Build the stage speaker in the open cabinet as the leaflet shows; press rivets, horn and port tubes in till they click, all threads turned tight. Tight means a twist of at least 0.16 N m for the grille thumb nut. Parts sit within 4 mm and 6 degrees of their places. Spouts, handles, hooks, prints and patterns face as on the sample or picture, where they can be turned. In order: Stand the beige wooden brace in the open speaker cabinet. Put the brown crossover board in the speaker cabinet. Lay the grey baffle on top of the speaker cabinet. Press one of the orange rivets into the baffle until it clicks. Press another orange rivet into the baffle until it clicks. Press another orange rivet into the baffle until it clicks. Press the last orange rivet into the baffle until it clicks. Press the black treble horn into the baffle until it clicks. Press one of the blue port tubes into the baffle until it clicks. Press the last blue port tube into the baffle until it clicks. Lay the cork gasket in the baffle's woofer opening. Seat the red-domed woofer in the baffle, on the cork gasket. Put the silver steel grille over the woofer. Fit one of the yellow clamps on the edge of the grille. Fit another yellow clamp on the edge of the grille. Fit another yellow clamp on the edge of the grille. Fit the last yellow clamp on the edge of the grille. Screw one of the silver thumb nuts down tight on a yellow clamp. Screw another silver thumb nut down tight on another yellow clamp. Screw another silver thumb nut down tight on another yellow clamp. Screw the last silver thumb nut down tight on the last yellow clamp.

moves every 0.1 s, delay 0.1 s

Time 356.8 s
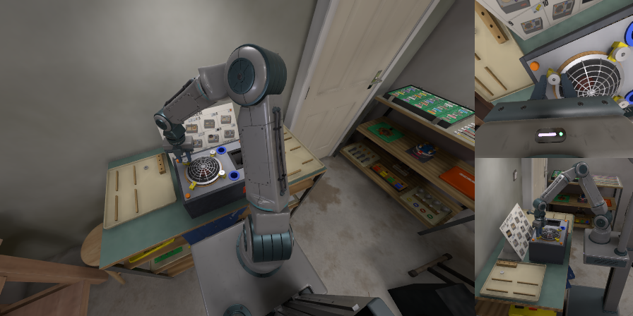C550 R441640361499600501595501532030e511535330

R500501500500445500500
R500500501500465500500
R500500500500486500500
hold
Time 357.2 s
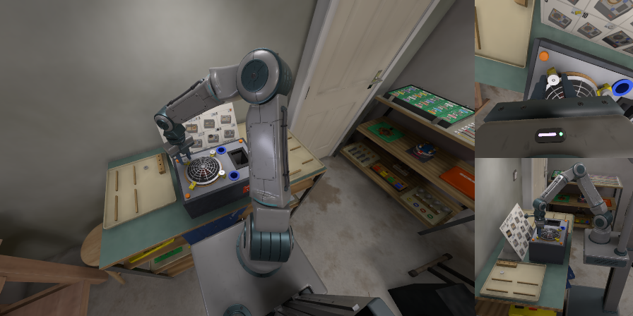C550 R441640361498600501566501575030e515539336

hold
R500500501500523500494
R500500500500546500500
R499499499500558501494
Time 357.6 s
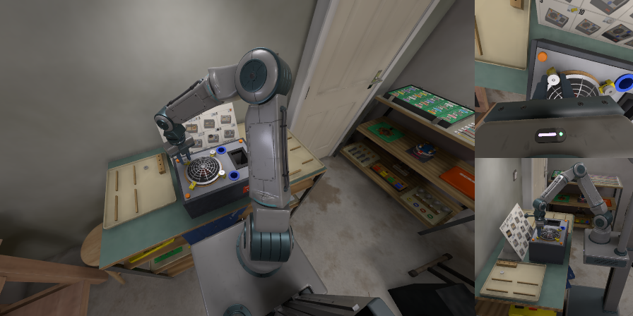C550 R441640361498600501585501553024e513537333

R500499500499559501500
R500499500499559501500
R500499500500559501500
R500499500500559501494
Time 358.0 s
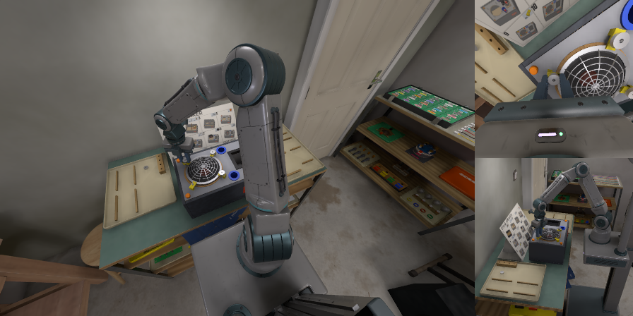C550 R441640361499600501596501473023e507533326

R500499500500559501500
R500499500500559501500
R500499500500559501500
R500499500500559501500
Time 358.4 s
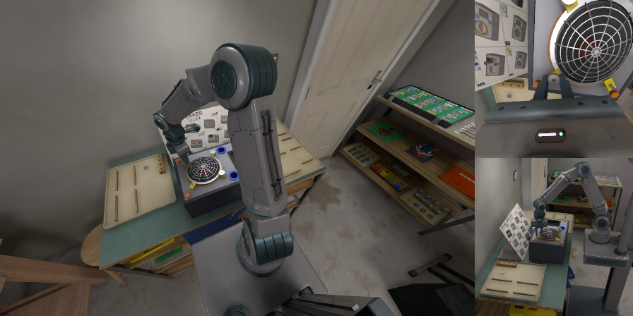C550 R441640361500600501545501410022e502531321

R500499500500559501500
R500499500500558502500
R500498500501558502500
R500498500501559501500
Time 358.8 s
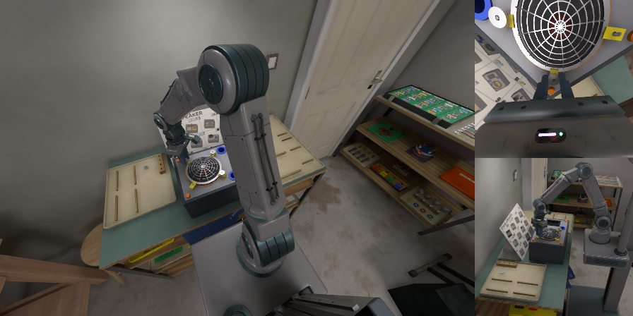C550 R441640361500600500465500406022e498530317

R500498500500559501500
R500498500500559501500
R500498500500559501500
R500498500500559501500
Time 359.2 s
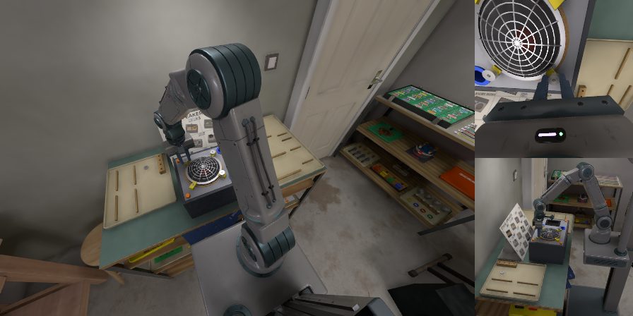C550 R441640361500600500407500463022e494530314

R500498500501558501500
R501498500501558501500
R501498500501559501500
R501498500501559501500
